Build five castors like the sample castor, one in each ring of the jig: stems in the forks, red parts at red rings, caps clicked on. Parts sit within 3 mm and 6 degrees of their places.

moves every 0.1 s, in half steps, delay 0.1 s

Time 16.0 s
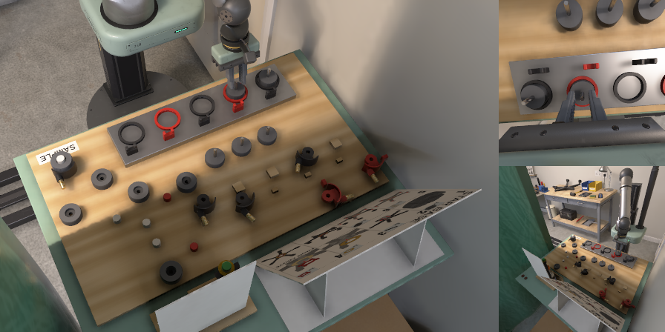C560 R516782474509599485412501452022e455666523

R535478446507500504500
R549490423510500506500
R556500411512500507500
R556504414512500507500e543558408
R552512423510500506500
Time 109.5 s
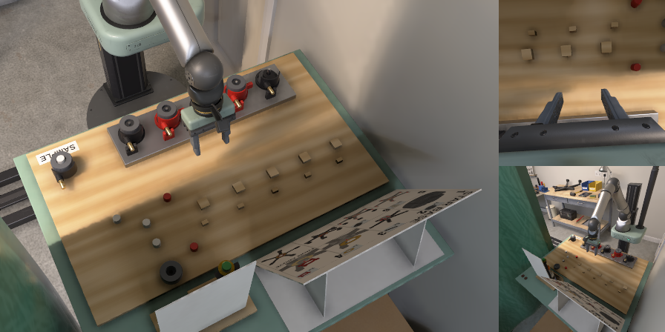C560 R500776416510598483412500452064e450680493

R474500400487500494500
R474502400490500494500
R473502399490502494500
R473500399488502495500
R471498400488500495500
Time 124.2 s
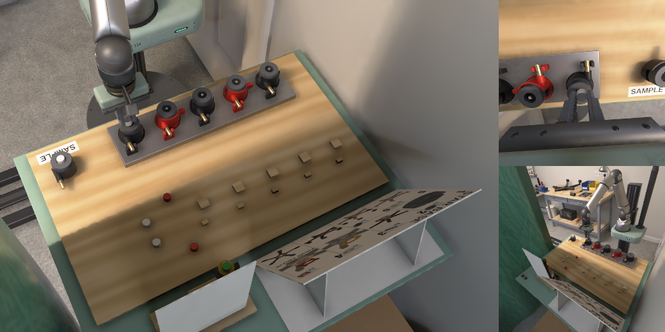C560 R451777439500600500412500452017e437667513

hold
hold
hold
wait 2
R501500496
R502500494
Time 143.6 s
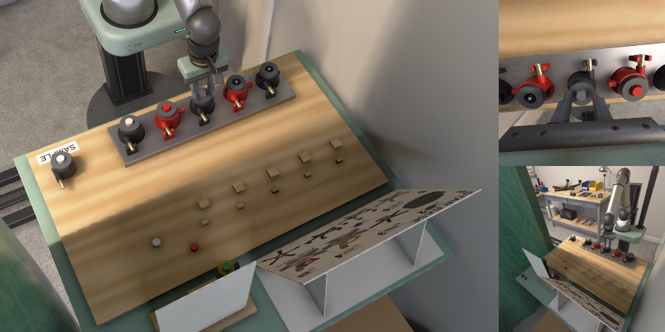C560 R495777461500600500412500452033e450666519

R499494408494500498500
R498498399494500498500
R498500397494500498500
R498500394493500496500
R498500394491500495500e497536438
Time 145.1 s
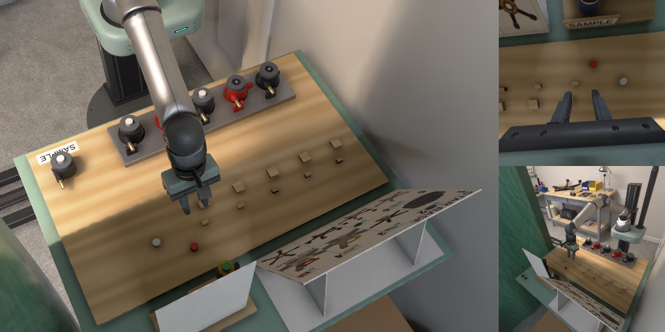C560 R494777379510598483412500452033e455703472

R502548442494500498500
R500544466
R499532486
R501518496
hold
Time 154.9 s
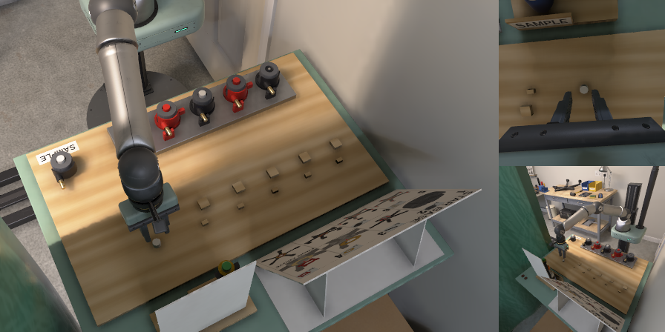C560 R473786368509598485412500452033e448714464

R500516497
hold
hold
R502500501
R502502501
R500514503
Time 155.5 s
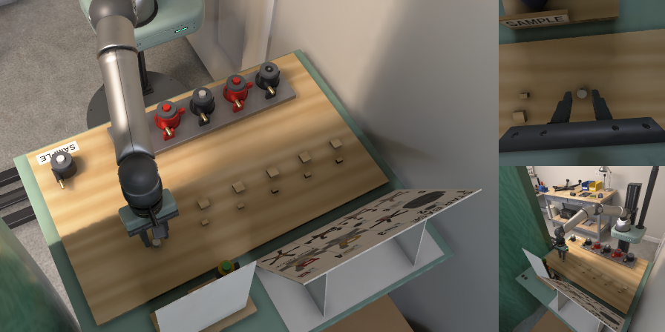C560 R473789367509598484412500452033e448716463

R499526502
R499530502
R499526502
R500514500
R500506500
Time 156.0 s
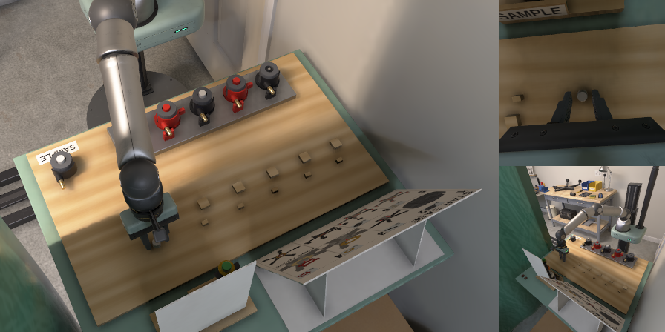C560 R473795368509598484412500452033e447717463

hold
hold
R500500500502500501475
hold
R501500498500500500500
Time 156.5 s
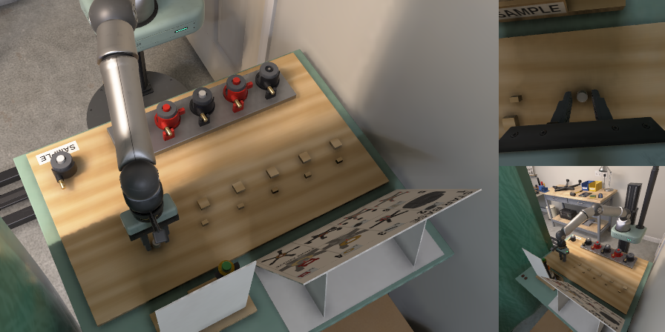C560 R473795368508598485412500452031e448718463

hold
R500500500
hold
hold
R502476501
R503450505
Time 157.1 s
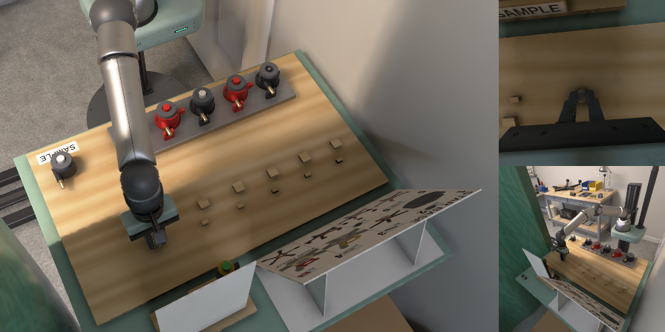C560 R473794368508598485412500452017e448717463

R512430523
R525426542
R537434565
R544454579
R548474590
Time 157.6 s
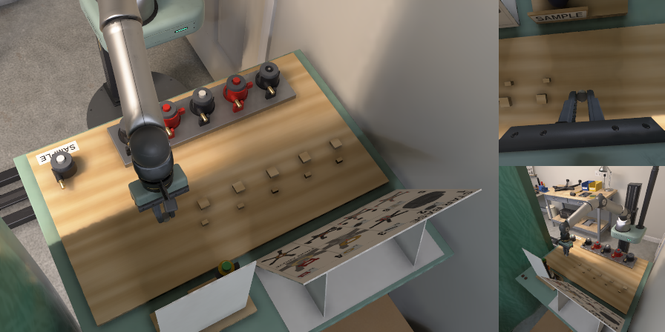C560 R480776381508598484412500452017e449698474

R551486592
R552494593
R552498593
R551500592
R551500592
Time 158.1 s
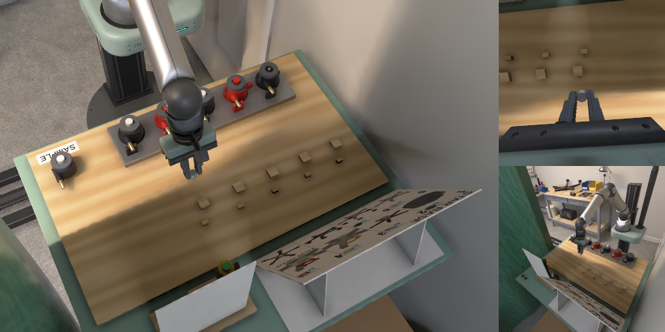C560 R494775407508598484412500452017e453682491

R552500593
R552500593
R551500592
R551500592
R552500593
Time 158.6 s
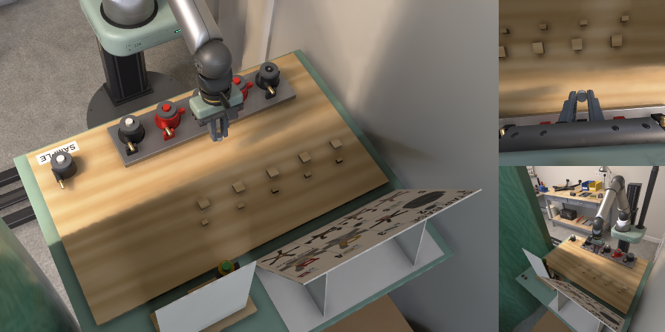C560 R508775433508598485412500452017e457673506

R553500592
R552500591
R551500592
R551500592
R551500592
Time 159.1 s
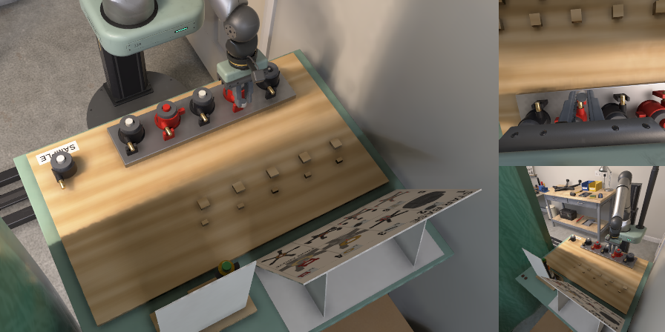C560 R523775458508598485412500452017e461668518

R552502593
R552502591
R546504583
R539508572
R528510550
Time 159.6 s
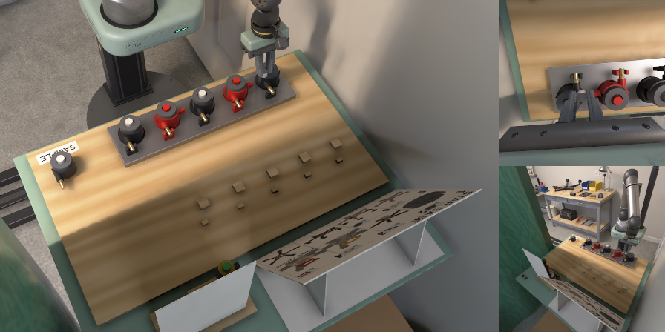C560 R534775480508599485412500452017e464667525

R520510530e507502498
R508506515
hold
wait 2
R500502500
R499506502
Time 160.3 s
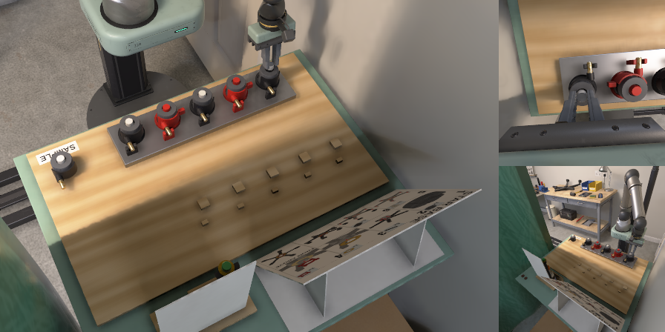C560 R538777486508599485412500452017e465667526

R499508502
R500508500
R500510500
R500510500
R500508500
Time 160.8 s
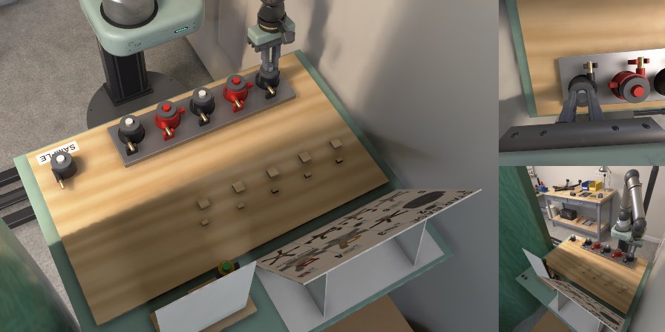C560 R538779486508599485412500452017e466668525

R500508500
R500508500
R500512500
R501516498
R501520498
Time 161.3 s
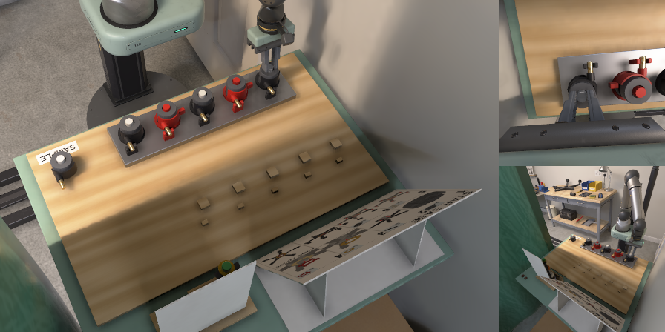C560 R537780486508598485412500452017e467668525

R501520498
hold
R501518498
R500514500
R500508500
R500504500
R500500500
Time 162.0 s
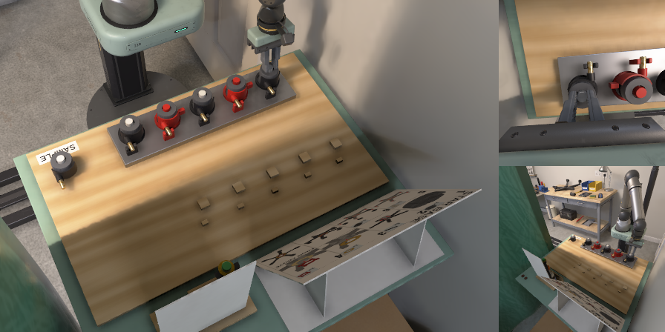C560 R538781486508598485412500452017e467668525

hold
hold
R500500500500500500516
hold
hold
hold
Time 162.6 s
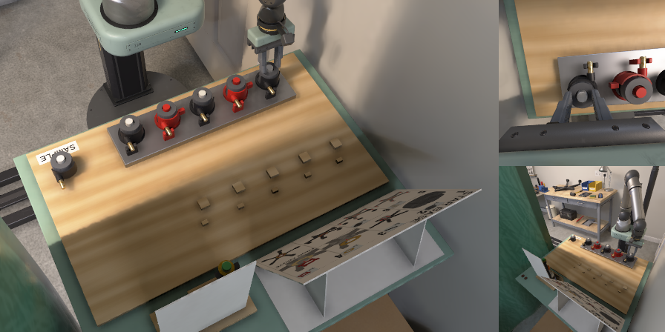C560 R538780486508599485412500452033e467668525

R500494500
R500472500503500503500
R499446502509500505500
R497422503513500506500
R499408504515500507540
R499410504512500507540
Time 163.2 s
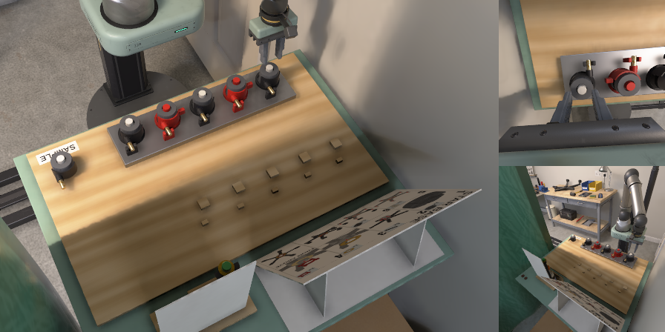C560 R537767487505600492412500452033e462666528

R499424504510500506540
R499444502509500505540
R500466500505500504532
R500486500503500503500
hold
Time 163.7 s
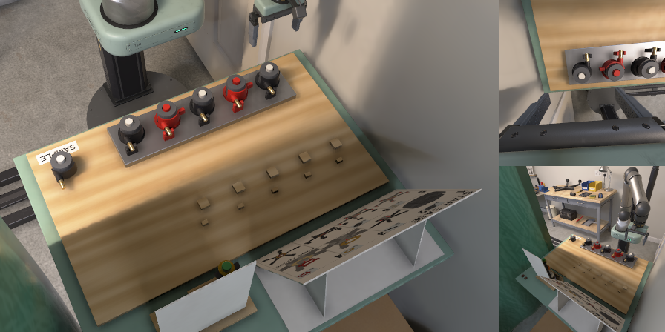C560 R537751488500600499412500452110e461665529

hold
hold
hold
hold
hold
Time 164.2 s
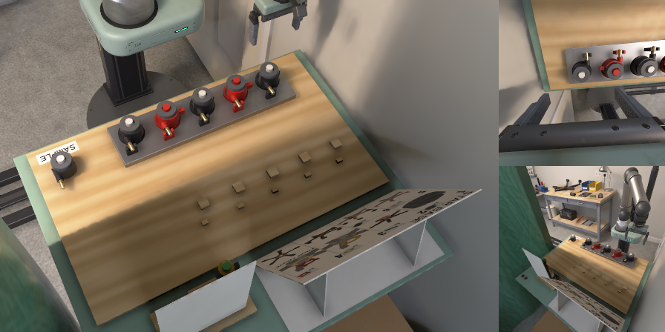C560 R537751488500600500412500452110e461665528

hold
hold
hold
hold
hold
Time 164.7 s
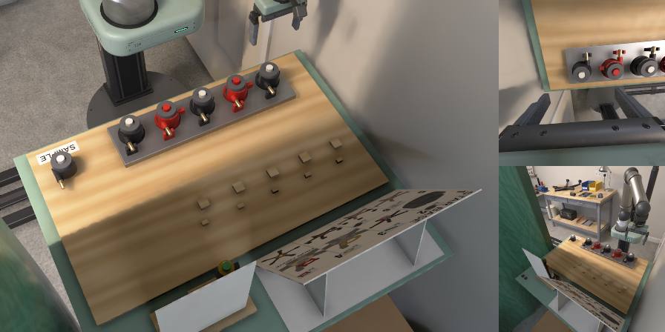C560 R537751488500600500412500452110e461665528

done
